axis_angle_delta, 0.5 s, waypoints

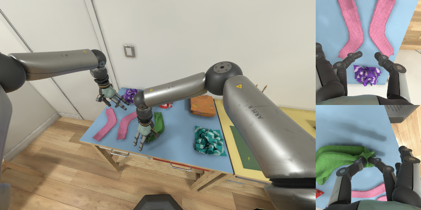R 473 54 823, -1 1 -100, -75 67 1, 0, tips 0 -13 145, 23 78 145, 0 4 147, -23 78 145. L 646 282 936, 0 0 -100, 25 97 0, 29, tips 0 25 145, 23 -103 129, 0 -23 146, -23 -101 131. Base. Camera 138 0 1412, 72 -2 -69, -3 -100 0

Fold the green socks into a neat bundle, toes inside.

right position: 2.0 -1.7 2.5; rotation: 0.64 0.67 0.37 8.1; thumb: 0.0 3.2 -2.0; index: 0.0 0.0 0.0; middle: 0.0 -4.3 -3.6; ring: 0.0 0.0 0.0
left position: 0.0 0.0 0.0; gripper: 3.0; thumb: 0.0 0.0 0.0; index: 0.0 0.0 0.0; middle: 0.0 0.0 0.0; ring: 0.0 -0.2 -0.1
base: 0.0 0.0 0.0
